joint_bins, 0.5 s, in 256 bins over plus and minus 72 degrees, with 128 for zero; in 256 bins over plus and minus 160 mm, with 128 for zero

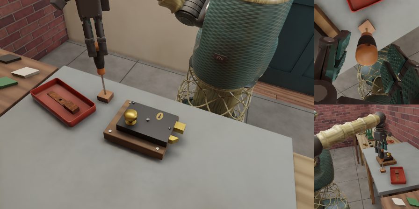R joints 139 49 59 101 -55 -90 -90, 683 -263 201, -1 8 -100, -71 -70 -5, 58. Torso joints 434. Camera 1107 143 540, -65 -30 -70, -49 87 8

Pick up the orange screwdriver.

125 129 126 132 125 133 130 133 128
